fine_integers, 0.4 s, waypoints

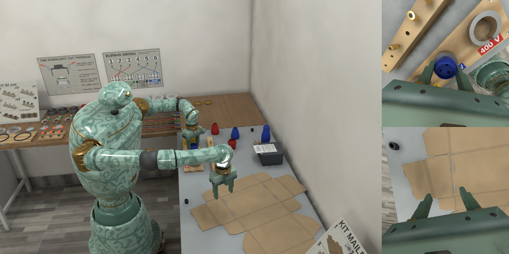R 682 -117 110, 0 0 -100, 68 73 0, 66. L 408 276 59, 0 0 -100, -58 -81 0, 49. Base. Camera 941 -1133 1045, -31 81 -49, 94 32 -6
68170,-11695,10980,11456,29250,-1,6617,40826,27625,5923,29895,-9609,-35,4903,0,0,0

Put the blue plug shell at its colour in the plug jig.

68169,-11685,10975,11456,29252,-5,6617,40794,27621,5855,29892,-9608,-44,6003,-16,3,1
